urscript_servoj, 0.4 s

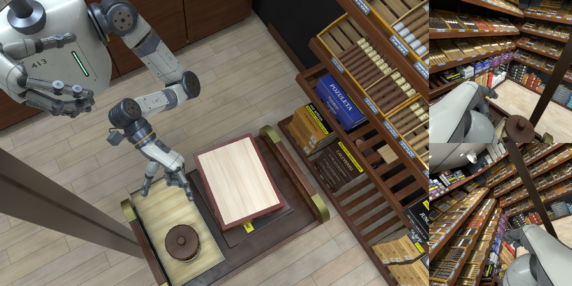R joints 112 26 -39 115 -104 89 -53, 332 58 647, 14 92 -36, 99 -14 1, 96, tips 15 -12 123, 21 106 124, 4 106 125, -13 107 122, -28 104 102. L joints 28 22 -41 133 -15 -100 106, 476 89 261, 64 -39 -66, -59 -80 -11, 71, tips 15 12 123, 15 -105 123, 7 -44 74, -10 -41 66, -21 -39 60. Torso joints 727. Camera 709 93 1102, -33 18 -93, 49 87 0
servoj([1.9463, 0.4563, -0.6890, 2.0156, -1.8201, 1.5450, -0.9211]) # right
rq_move(0) # right
set_thumb([0.015, -0.012, 0.123]) # right
set_index([0.021, 0.106, 0.124]) # right
set_middle([0.004, 0.106, 0.125]) # right
set_ring([-0.013, 0.107, 0.122]) # right
set_little([-0.028, 0.104, 0.102]) # right
servoj([0.4866, 0.3832, -0.7185, 2.3165, -0.2569, -1.7540, 1.8490]) # left
rq_move(66) # left
set_thumb([0.015, 0.012, 0.123]) # left
set_index([0.015, -0.105, 0.123]) # left
set_middle([0.007, -0.044, 0.074]) # left
set_ring([-0.010, -0.041, 0.066]) # left
set_little([-0.021, -0.039, 0.060]) # left
set_torso([0.727])

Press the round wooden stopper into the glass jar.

halt
